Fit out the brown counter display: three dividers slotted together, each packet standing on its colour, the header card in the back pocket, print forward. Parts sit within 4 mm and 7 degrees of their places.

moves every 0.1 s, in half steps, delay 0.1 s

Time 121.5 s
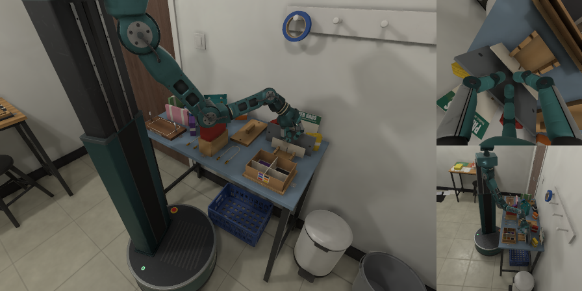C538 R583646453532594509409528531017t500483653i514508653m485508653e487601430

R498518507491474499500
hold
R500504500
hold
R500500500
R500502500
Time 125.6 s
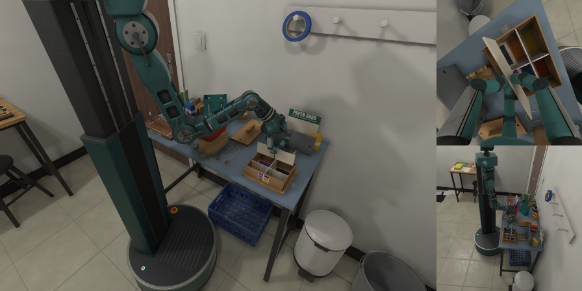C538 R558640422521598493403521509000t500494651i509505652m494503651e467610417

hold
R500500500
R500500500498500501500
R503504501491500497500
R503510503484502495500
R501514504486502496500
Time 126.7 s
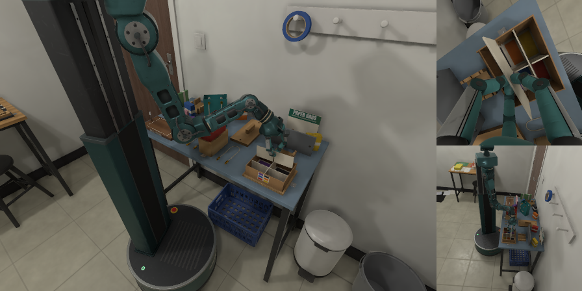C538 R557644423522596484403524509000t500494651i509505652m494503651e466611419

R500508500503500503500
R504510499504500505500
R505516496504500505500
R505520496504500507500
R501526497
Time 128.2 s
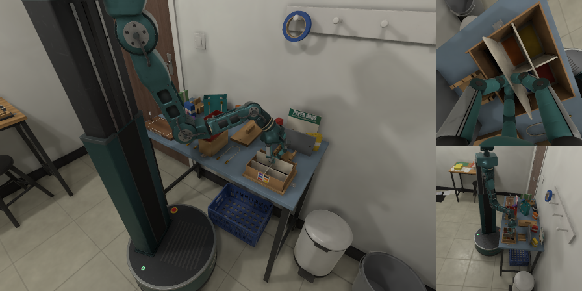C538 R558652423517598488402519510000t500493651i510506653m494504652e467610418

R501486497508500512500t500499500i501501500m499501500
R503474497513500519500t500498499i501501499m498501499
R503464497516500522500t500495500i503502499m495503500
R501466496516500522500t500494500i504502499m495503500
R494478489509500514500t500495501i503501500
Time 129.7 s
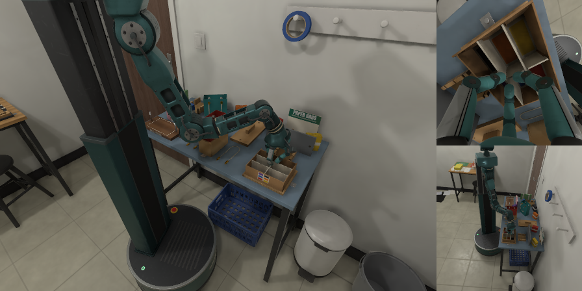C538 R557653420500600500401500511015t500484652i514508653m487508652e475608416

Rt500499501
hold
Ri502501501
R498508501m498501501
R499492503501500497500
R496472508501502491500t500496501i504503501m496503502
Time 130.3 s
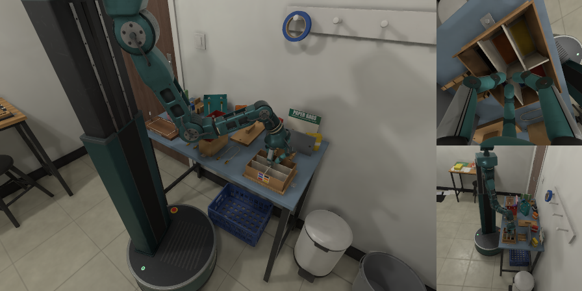C538 R557653420501600500401501511015t500484652i513508652m486508652e475608416

R491444524504502480500t500491500i509505500m492505500
R483428544506502468500t500487500i511507500m489506500
R469426565509502463500t500485499i513508499m487508499
R462432580511504465500i510506500
R456438589513504470500
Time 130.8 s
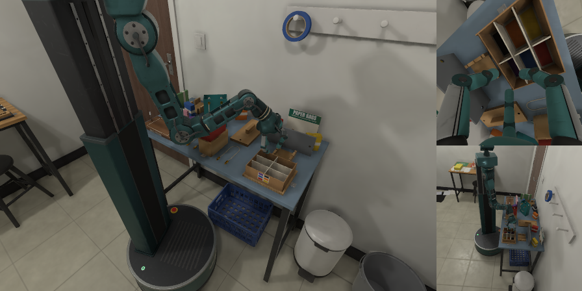C538 R553638430523597504403523513046t500468652i527515652m473515653e465611417

R454446589515504476500t500498500
R450454591516502484500
R445458592515502493500
R442462591515502501500
R439466590515502506500
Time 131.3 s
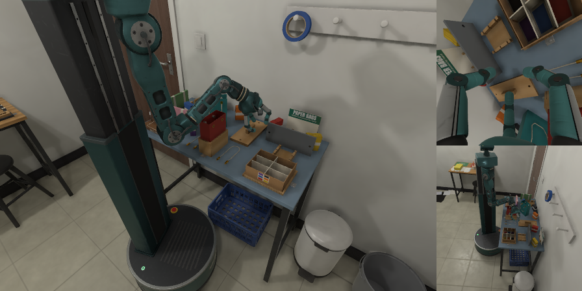C538 R540625454538591515409535520054t500465652i531518653m469518652e454613418

R438470591514500510500
R435472589514500510500
R433474588514500510500
R430478587512500511500
R428480587510500511500
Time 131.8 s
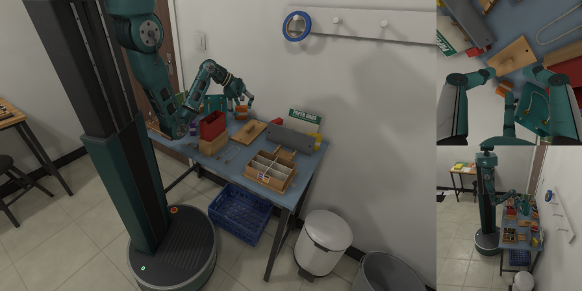C538 R523617477532591526407526525054t500465652i531518653m469518652e456612426

R426484588511502513500
R426488586511502513500
R425490584511500513500
R424492582510498511500
R424494582508500512500
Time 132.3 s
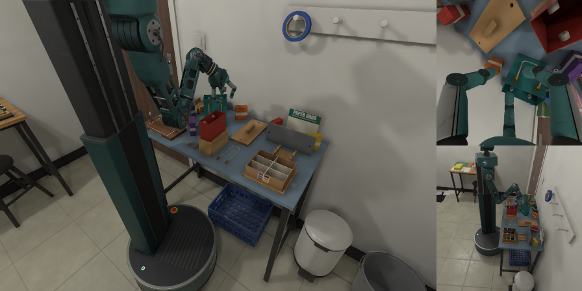C538 R504614499523591534405514528054t500465652i531518653m469518652e456609438

R422498583508500512500
R422502583507500515500
R422506581506500513500
R422510581506500513500
R419516580504498513500
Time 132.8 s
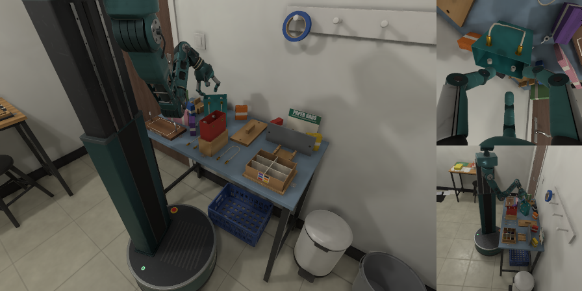C538 R484614520515591539404503529054t500465652i531518653m469518652e452604451

R421520579501498516500
R425528578496498520500
R427538577491498524500
R434552573487496525500
R442564566486496526500
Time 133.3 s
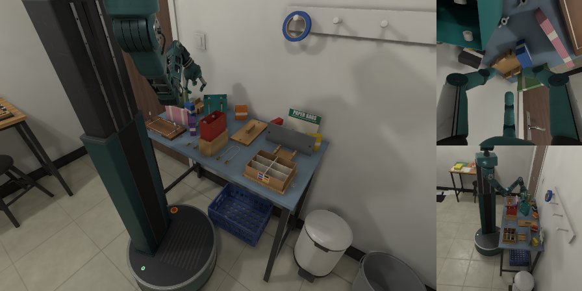C538 R464622541499593536405488528054t500465652i531518653m469518652e447597464

R458576550483496525500
R474578534484496522500
R489566518489498516500
R498546507493500511500
R500524500
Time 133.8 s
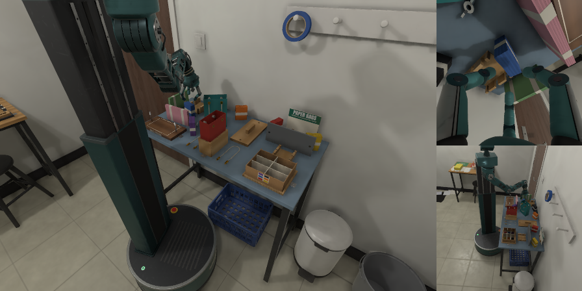C538 R455639550481595523407475528054t500465652i531518653m469518652e447587476

hold
hold
hold
R502512499501500502500
R503526501
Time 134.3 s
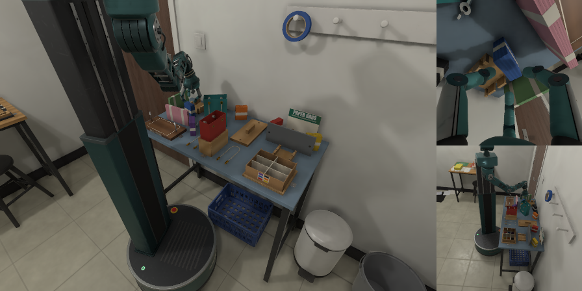C538 R455641550480595523408474528054t500465652i531518653m469518652e448586476

R502536499
R502536499
R500534500
R500528500
R500514500
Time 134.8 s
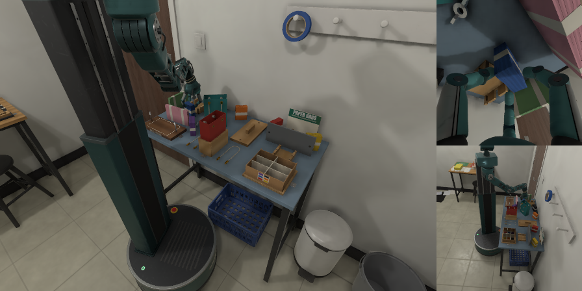C538 R455650550479595523408473528054t500465652i531518653m469518652e448586476

hold
R500500500
Rt500504500i495497500m504498500
hold
Rt500504500i495497500m504498500
Rt500504500i496498500m504498500
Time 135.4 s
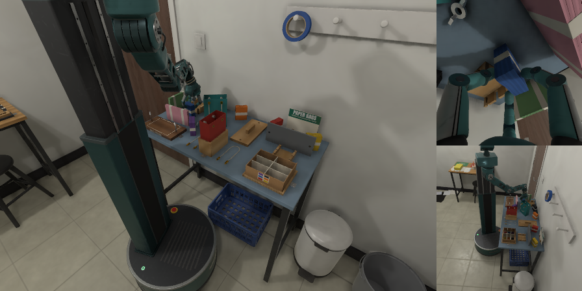C538 R455651550479595523408473528047t500468652i527516653m472516652e448586476

Rt500504500i499500500m504498500
Rt500503499i495497498m504497498
Rt500506497i489493495m509495496
Rt500509496i485491493m513493494
hold
Ri486492494m510494496
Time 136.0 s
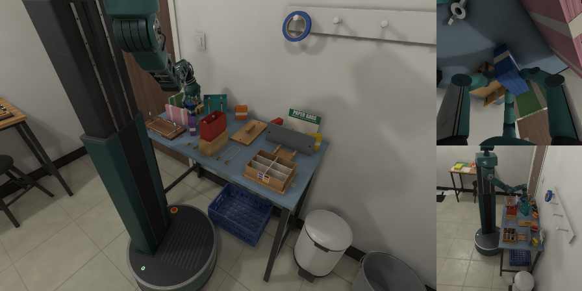C538 R455651550479595523408473528038t500473651i526515652m477513651e448586476

hold
hold
R500480500501500497500
R502458499503500495500
R503432497504500488500
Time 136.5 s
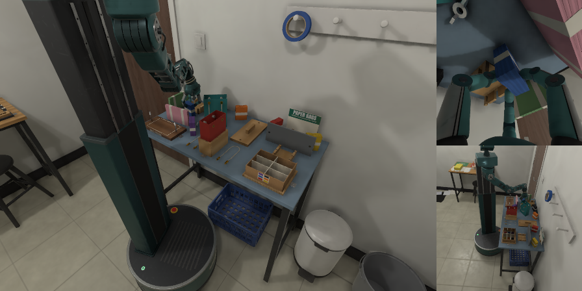C538 R455649550480595524408474528036t500475650i526515652m479512650e448587476

R508416493508500480500
R517402488510500473500
R528396482511500471500
R535396480509500470500
R544400475509500470500
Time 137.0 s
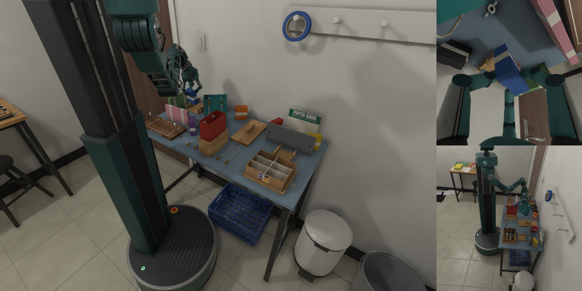C538 R460626548499595531404490526036t500475650i526515652m479512650e445590472

R552402472508500472500
R559410468504498475500
R566416463501498477500
R571420459497498480500
R574426456497498484500
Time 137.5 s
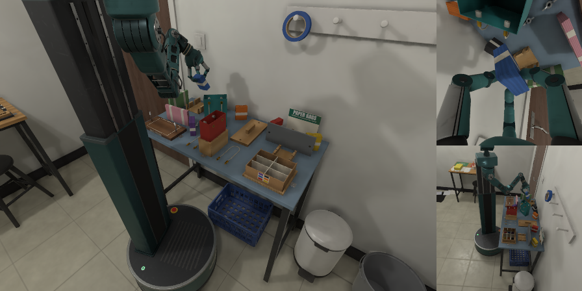C538 R475602540520591535404511525036t500475650i526515652m479512650e445591471

R578430455496498487500
R580438450495498485500
R583442447493498485500
R584452442493500485500
R585458440493500485500
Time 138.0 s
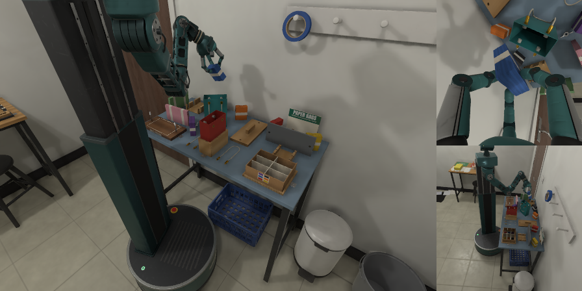C538 R495586527530590532405524523036t500475650i526515652m479512650e454590472

R585466433491500486500
R585472431491500486500
R583480428490500484500
R582488424490502484500
R578494419489502487500
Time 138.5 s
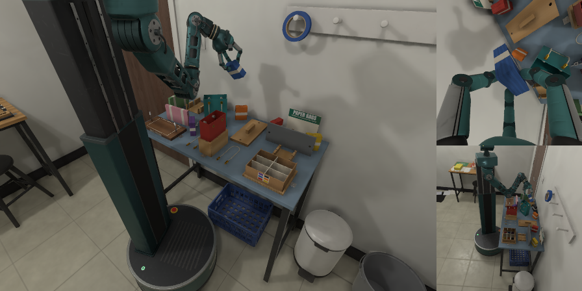C538 R518579510541588525409537520036t500475650i526515652m479512650e465591468

R575502416487502487500
R572508413487502487500
R567516410488502489500
R560522408488502489500
R555528406488502489500
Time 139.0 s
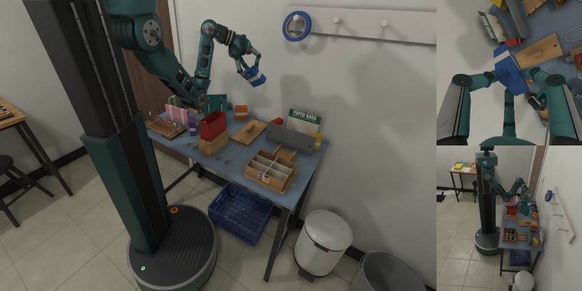C538 R536580487550585516414548517036t500475650i526515652m479512650e473597456

R547534402486504490500
R541538402487504492500
R533544403487502494500
R526548403488502496500
R520552403489502504500
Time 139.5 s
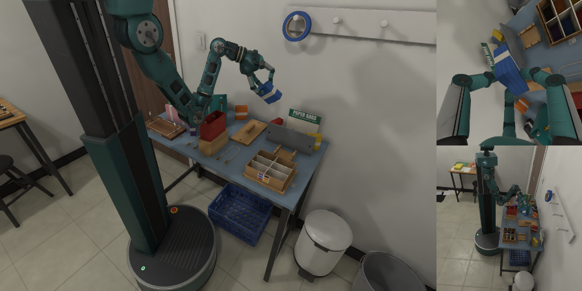C538 R548590462556583505418555513036t500475650i526515652m479512650e472605438

R514556404490502514500
R509562406494502525500
R505566410498500537500
R502570417503500547500
R500572426508498554500
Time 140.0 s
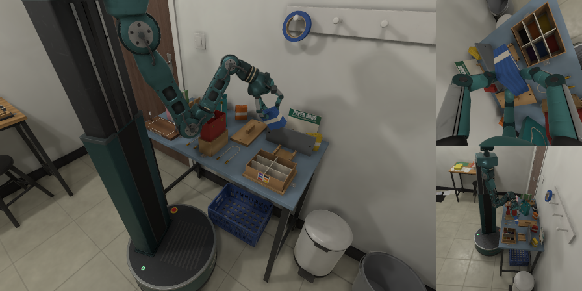C538 R550606438538593500408538511036t500475650i526515652m479512650e470609424

R499574439511498558500
R498574450513498559500
R499574466517498556500
R501568478515498550500
R501556489512498536500
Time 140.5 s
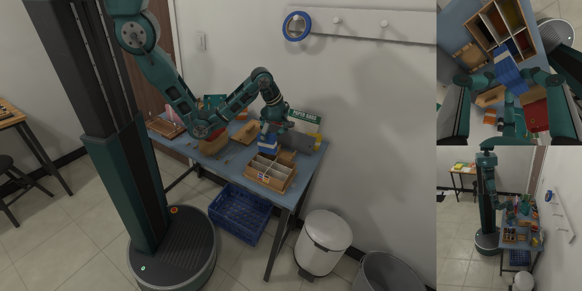C538 R548626425488599512401487510036t500475650i526515652m479512650e482605417

R501542496508498523500
R499524498504500511500
hold
hold
hold
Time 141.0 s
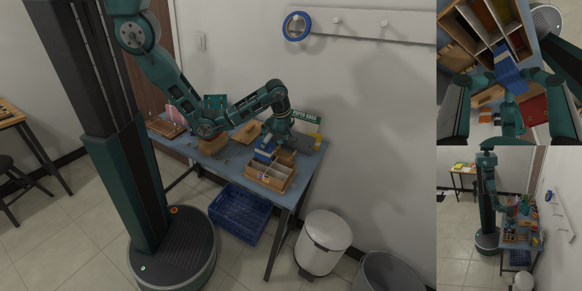C538 R548633424473595517404472508036t500475650i526515652m479512650e487603415

R501506502496500499500
R503514503494500500500
R501532504
R500546500
R498554501
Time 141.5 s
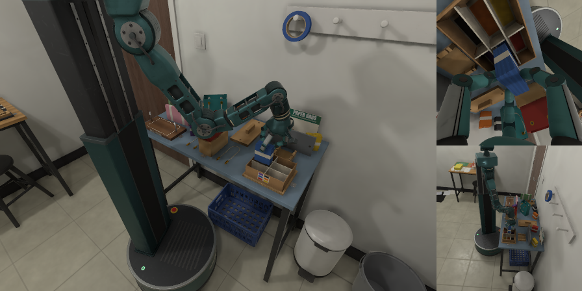C538 R548638425473595514405472509036t500475650i526515652m479512650e486603415

R498552501
R498546501
R498536501
R500520500
hold
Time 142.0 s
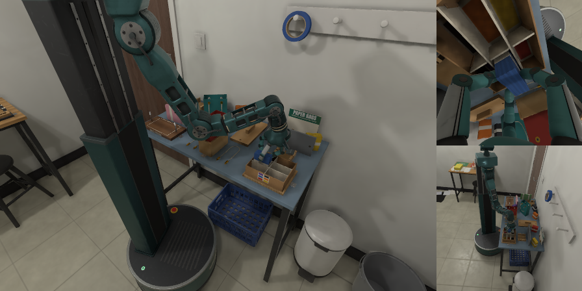C538 R548649425473595514405472509036t500475650i526515652m479512650e482605415

hold
hold
hold
R500504500
R498508501
Rt500501499i490494496m504498498
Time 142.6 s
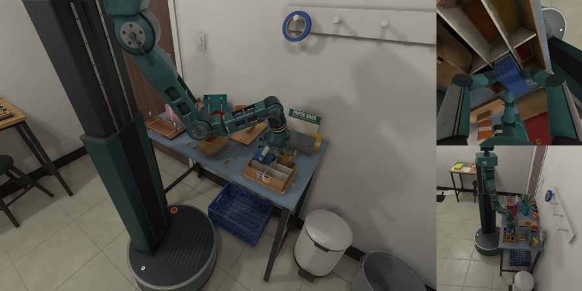C538 R548650425473595514404472509036t500475650i526515652m479512650e482605415

R500502500t500495501i498499499m497502501
Rt500491502i503502500m492505502
Rt500491502i504502500m491505502
Rt500493502m492505502
Rt500494502m497502501
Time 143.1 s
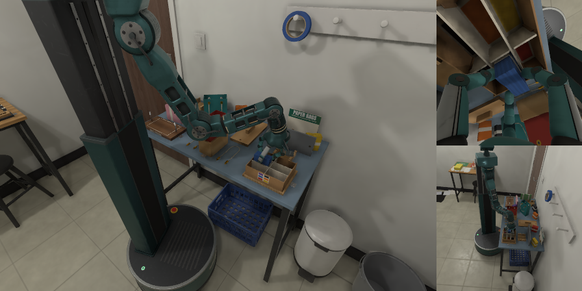C538 R548650425473595514404472509049t500468651i529517652m471516652e482605415

Rt500494502
hold
Rt500494502
hold
R500500500t500493502m501500500
R500486500
R501468502499498498500t500493501
R499448509498496482500t500499500
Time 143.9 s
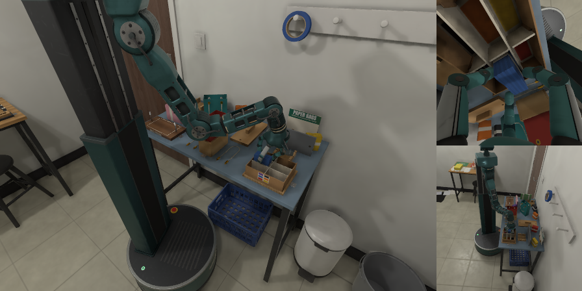C538 R547649425474595514404472509054t500463654i530517652m470517653e482605415

R491440518495496461500t500503499m499500500
R479438532495494447500
R472440548495490442500t500503499
R464446563497488442500
R460450575499484446500
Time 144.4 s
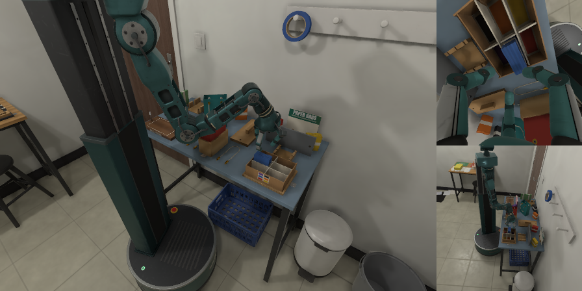C538 R546635431506599510400505505054t500464653i530518652m470518653e467611417

R454454583502480455500
R450456589501478466500
R446460592502474482500
R443464593504472492500
R439470588503470501500
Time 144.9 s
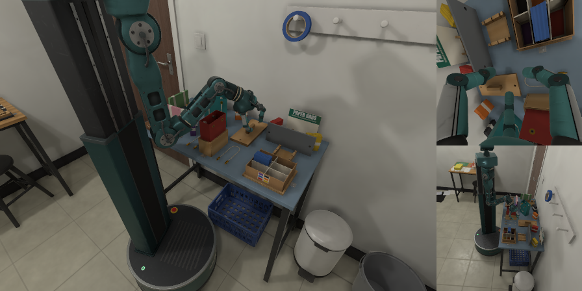C538 R534623452538591515409540488054t500465653i530518652m469518653e448613415

R434474586501468502500
R429476583501466502500
R424480581503466501500
R418484576501464504500
R414488571501464502500
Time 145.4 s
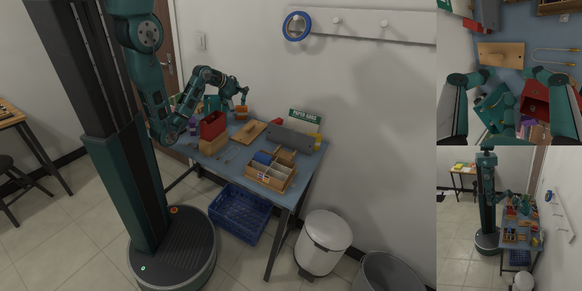C538 R517616474532591525416540464054t500465653i530518652m469518653e448613417

R410494566501464502500
R405500562501464502500
R402506554501462502500
R400512548499462504500
R400524542496464508500
